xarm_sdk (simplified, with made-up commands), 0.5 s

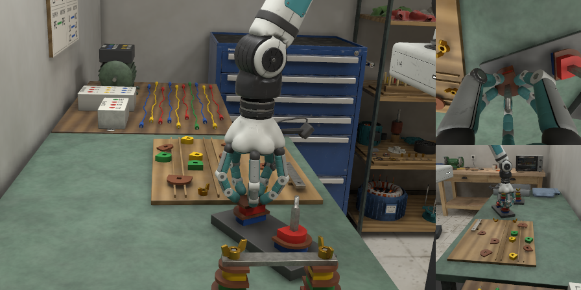R 519 192 74, 0 0 -100, 69 73 0, 37, tips 0 -26 146, 25 -5 144, 18 18 145, -17 23 145, -27 -10 146. Base. Camera 671 1071 451, -9 -95 -31, -100 9 4
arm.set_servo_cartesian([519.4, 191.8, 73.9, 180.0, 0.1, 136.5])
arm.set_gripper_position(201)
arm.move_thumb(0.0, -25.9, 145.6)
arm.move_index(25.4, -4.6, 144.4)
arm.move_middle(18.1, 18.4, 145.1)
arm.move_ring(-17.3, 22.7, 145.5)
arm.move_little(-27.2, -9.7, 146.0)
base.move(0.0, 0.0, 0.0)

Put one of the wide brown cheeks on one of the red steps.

arm.set_servo_cartesian([518.7, 191.1, 73.1, 179.9, 0.2, 136.5])
arm.set_gripper_position(333)
arm.move_thumb(0.0, -38.3, 146.8)
arm.move_index(37.6, -12.2, 146.6)
arm.move_middle(22.6, 31.1, 146.5)
arm.move_ring(-22.7, 31.3, 146.4)
arm.move_little(-36.8, -11.6, 146.3)
